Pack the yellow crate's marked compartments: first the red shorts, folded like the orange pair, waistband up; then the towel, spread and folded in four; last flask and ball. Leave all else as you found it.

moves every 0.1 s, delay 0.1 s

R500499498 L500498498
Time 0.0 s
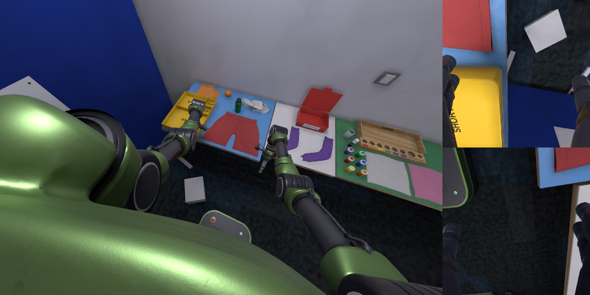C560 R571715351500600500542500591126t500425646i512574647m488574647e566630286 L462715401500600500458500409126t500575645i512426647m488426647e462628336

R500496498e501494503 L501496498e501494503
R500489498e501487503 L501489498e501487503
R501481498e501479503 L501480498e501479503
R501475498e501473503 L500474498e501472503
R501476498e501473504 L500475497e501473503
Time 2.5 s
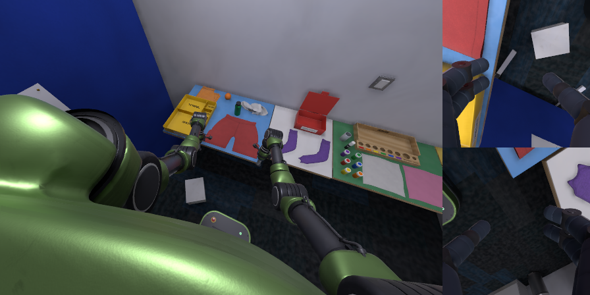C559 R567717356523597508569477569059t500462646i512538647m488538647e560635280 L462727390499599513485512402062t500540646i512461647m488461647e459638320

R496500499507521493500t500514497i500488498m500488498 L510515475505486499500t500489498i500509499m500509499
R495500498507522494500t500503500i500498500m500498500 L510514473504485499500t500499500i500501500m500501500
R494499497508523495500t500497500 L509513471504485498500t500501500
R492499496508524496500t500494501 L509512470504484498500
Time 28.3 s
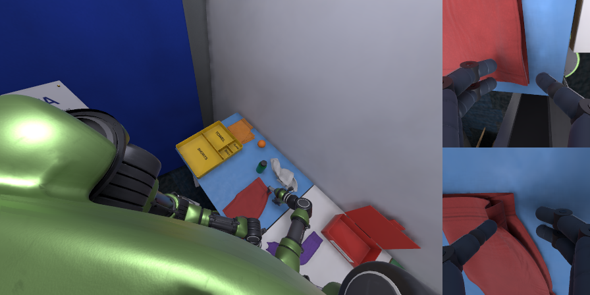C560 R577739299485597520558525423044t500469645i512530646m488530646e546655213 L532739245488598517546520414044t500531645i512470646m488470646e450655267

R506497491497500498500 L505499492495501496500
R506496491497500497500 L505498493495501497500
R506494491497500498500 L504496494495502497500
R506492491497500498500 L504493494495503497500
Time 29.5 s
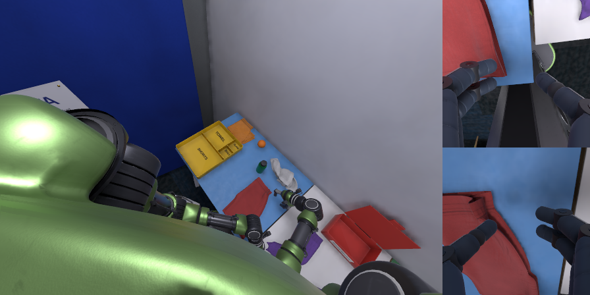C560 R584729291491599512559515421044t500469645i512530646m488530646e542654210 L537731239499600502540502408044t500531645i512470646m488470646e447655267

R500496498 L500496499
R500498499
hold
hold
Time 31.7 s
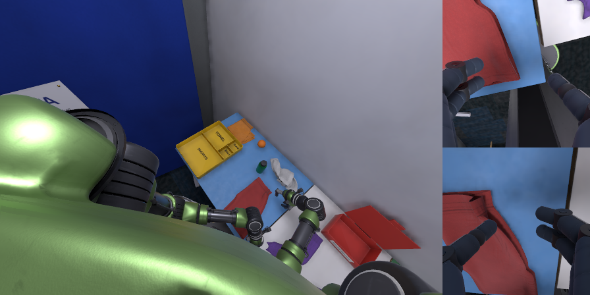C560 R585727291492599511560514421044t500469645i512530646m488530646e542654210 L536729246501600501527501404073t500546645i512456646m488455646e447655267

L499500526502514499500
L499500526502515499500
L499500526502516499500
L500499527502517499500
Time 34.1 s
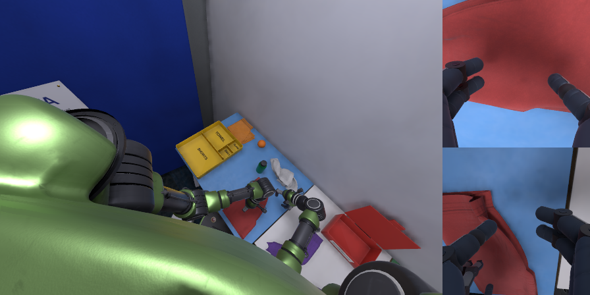C560 R585727291492599511560514421044t500469645i512530646m488530646e542654210 L541734287509599507426511434073t500546645i512455646m488455646e469653271

L501516504496504506500
L501518503496503506500
L501518502496502506500
L500517501497502505500
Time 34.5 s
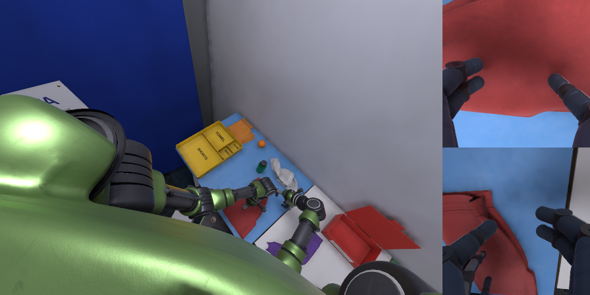C560 R585727291492599511560514421044t500469645i512530646m488530646e542654210 L542739289504600503421505439073t500546645i512455646m488455646e476652274

L499513500
L499509500
L499505500
L499503499
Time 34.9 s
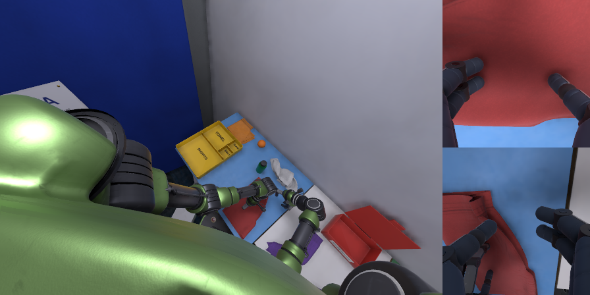C560 R584727290492599511560514421044t500469645i512530646m488530646e541654210 L542744289500600500420500440073t500546645i512455646m488455646e482650276

L499502499
hold
hold
hold
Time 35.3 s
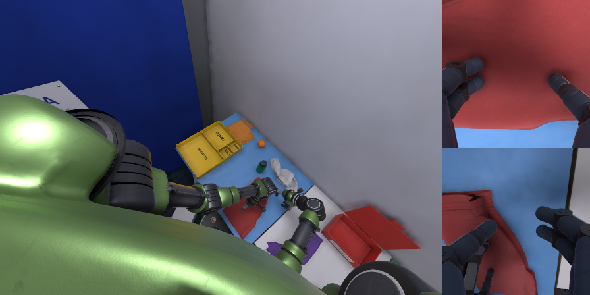C560 R585727291492599511560514421044t500469645i512530646m488530646e542654210 L542745289500600501420500440073t500546645i512455646m488455646e483649276

L499501500499500500500
hold
L499502500t500501501
L499503499
Li500499501m500499501
hold
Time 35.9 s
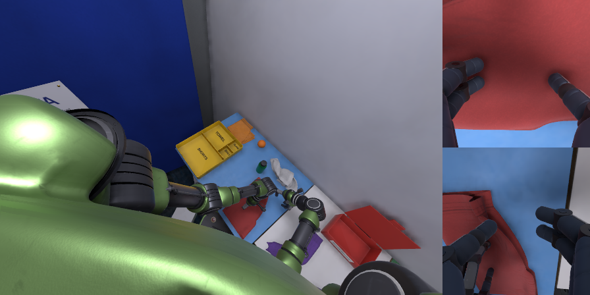C560 R585727291492599511560514421044t500469645i512530646m488530646e542654210 L542745289500600500420500440073t500546646i512456647m488456646e483649276

Li500498501
hold
Li500498500
Lt500501499m500498500
Lt500497499i500503500m500503500
Lt500496500i500505500m500505500
Lt500495500
Lt500495500i500505500m500505500
Lt500495500i500505500m500505500
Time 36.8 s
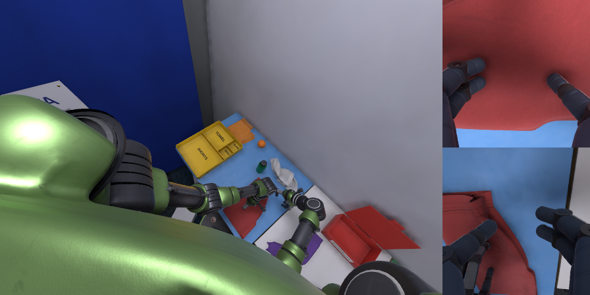C560 R585727291492599511560514421044t500469645i512530646m488530646e542654210 L542745289501600500420501440069t500544645i512458647m488458647e483649276

Lt500495500i500505500m500505500
Lt500495500i500505500m500505500
Lt500495500i500505500m500505500
Lt500495500i500505500m500505500
Lt500495500i500505500m500505500
Lt500495500i500505500m500499500
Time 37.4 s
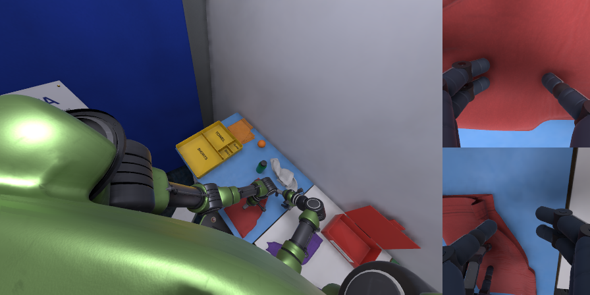C560 R585727291492599511560514421044t500469645i512530646m488530646e542654210 L542745289500600500420500440058t500538645i512463646m488462646e483649276

Lt500495500i500505500
Lt500495500
Lt500495500i500500501
Lt500495500
Lt500495500
Lt500495500
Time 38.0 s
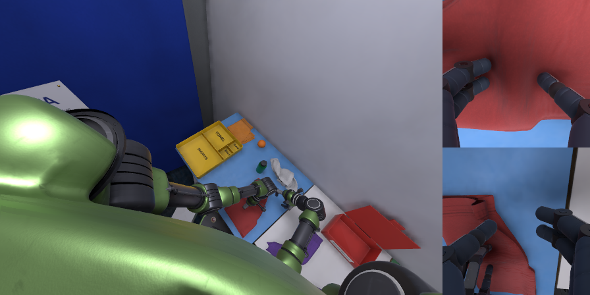C560 R585727291492599511560514421044t500469645i512530646m488530646e542654210 L542745289500600500420500440053t500532646i512464647m488462646e483649277

Lt500495500
Lt500495500
Lt500495500
Lt500495500
Lt500495500
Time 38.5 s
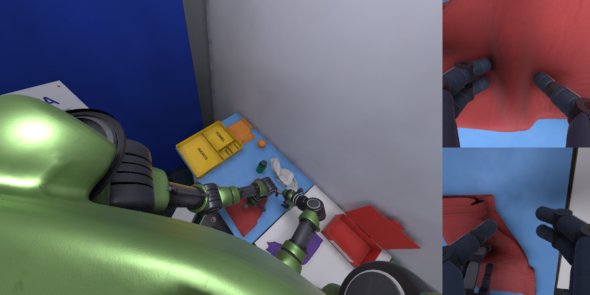C560 R585727291492599511560514421044t500469645i512530646m488530646e542654210 L542745289500600500420500440048t500528646i512464647m488462646e483649276

Lt500495500
Lt500495500
Lt500495500
Lt500495500
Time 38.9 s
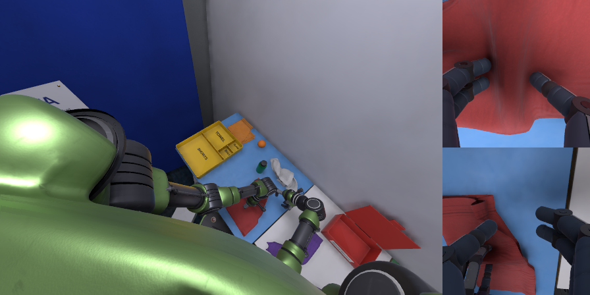C560 R585727291492599511560514421044t500469645i512530646m488530646e542654210 L542745289500600500420500440044t500523646i512464647m488462646e483649276

Lt500495500
Lt500495500
Lt500495500
Lt500495500
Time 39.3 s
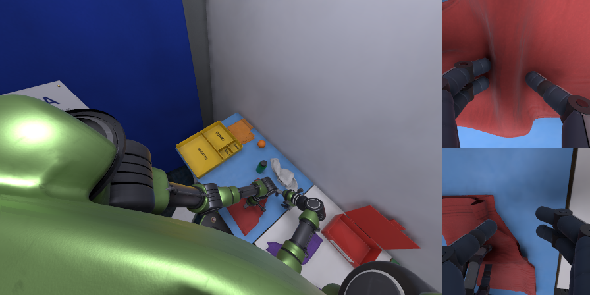C560 R585727291492599511560514421044t500469645i512530646m488530646e542654210 L542745289500600500420500440039t500518646i512464647m488461646e483649277

Lt500495500
Lt500495500
Lt500495500
Lt500495500
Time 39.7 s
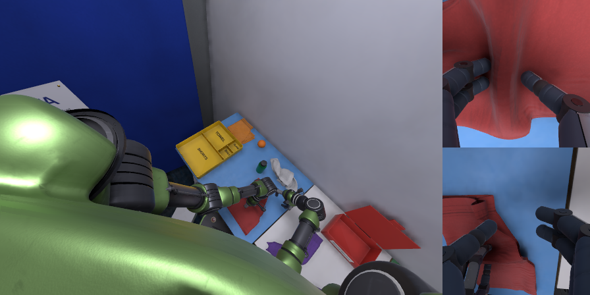C560 R585727291492599511560514421044t500469645i512530646m488530646e542654210 L542745289500600500420500440034t500513646i512464647m488461646e483649276

Lt500495500
Lt500495500
Lt500495500
Lt500495500
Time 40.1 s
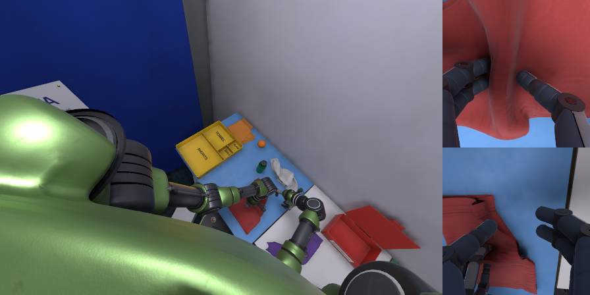C560 R585727291492599511560514421044t500469645i512530646m488530646e542654210 L542745289500600500420500440028t500508646i512464647m488461646e483649276

Lt500495500
Lt500493496i500508499m500507500
Lt500485491i500516497m500515498
Lt500481487i500521495m500521496
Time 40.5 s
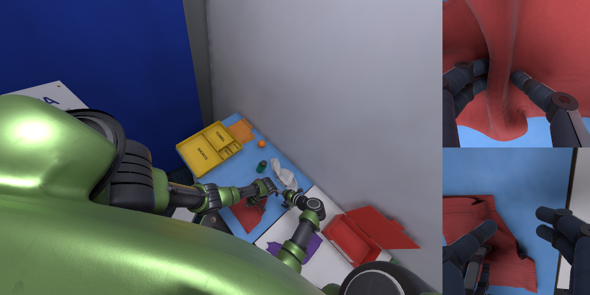C560 R585727291492599511560514421044t500469645i512530646m488530646e542654210 L542745289501600500420500440021t500501645i512465647m488462646e483649276

Li500517496m500517497
Lt500488493i500515496m500514497
Li500515497
Lt500489494
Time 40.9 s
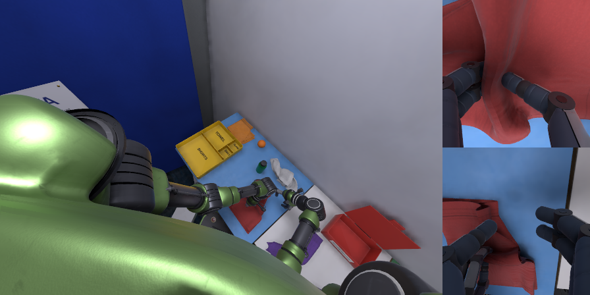C560 R584727291492599511560514421044t500469645i512530646m488530646e542654210 L542745289501600500420500440004t500493639i512473645m488471645e483649276

hold
Lt500488493m500514497
Li500516496
Lm500515497
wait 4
L498500499500500500500
L498498499501500499500
L498496499
L498494500501500499500
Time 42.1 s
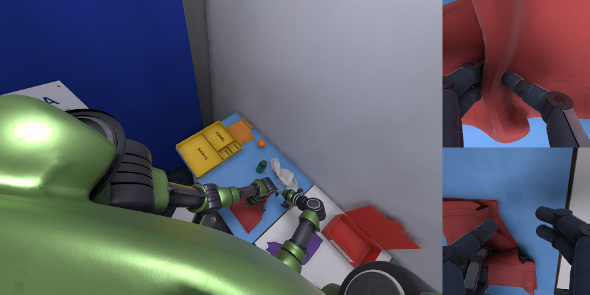C560 R585727291492599511560514421044t500469645i512530646m488530646e542654210 L542745289501600500420501440004t500492640i512472646m488471646e482649276

L499492500501500498500m500515496
L500490500502500498500
L499489500502500498500i500517495
L499489500502500498500
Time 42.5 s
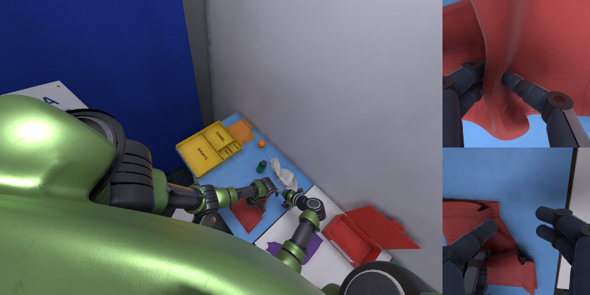C560 R585727291492599511560514421044t500469645i512530646m488530646e542654210 L542743289503600502420503440003t500492640i512472646m488471646e480650275

L499488500
L500488500502500498500
L499487499502500497500
L499486499503500495500
